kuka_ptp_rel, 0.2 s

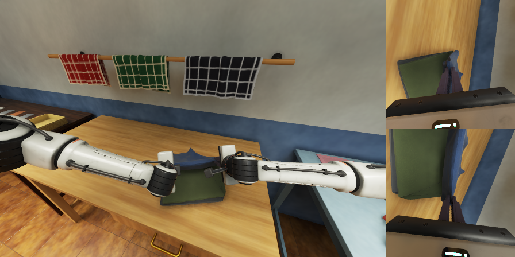R joints 79 38 -97 113 27 -69 -7, 583 -111 950, 75 9 -65, 65 9 76, 6. L joints 96 23 -117 114 36 -80 25, 553 101 948, 75 11 -65, 64 10 76, 6. Torso joints 396. Base. Head 0 32. Camera 160 0 1387, 85 0 -53, 0 -100 0

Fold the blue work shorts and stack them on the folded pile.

R: PTP_REL {A1 -0.65, A2 0.49, A3 -1.89, A4 1.75, A5 -2.34, A6 -0.40, A7 2.41}
R: GRIP(6.1)
L: PTP_REL {A1 -1.39, A2 -0.30, A3 -0.89, A4 1.39, A5 -1.81, A6 -1.37, A7 2.02}
L: GRIP(4.9)
